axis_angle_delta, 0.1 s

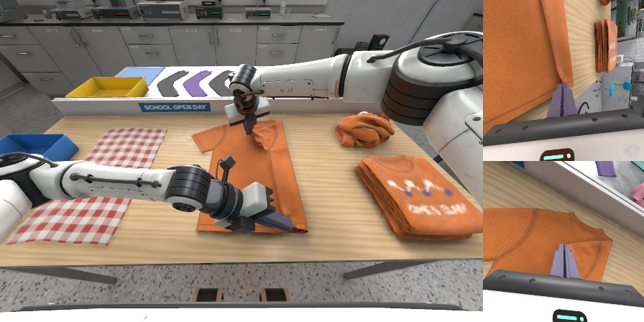R 651 -29 33, 45 -8 -89, 23 -95 20, 2. L 292 -109 25, 0 -76 -65, 0 -65 76, 3. Base. Head 0 49. Camera 148 0 426, 66 0 -75, 0 -100 0

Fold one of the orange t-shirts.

right position: 0.0 0.3 -0.6; rotation: -0.36 -0.30 0.88 0.8; gripper: 0.4
left position: 0.1 0.1 -0.2; rotation: -1.00 0.07 0.04 0.9; gripper: 0.4
head: 0.1 0.0
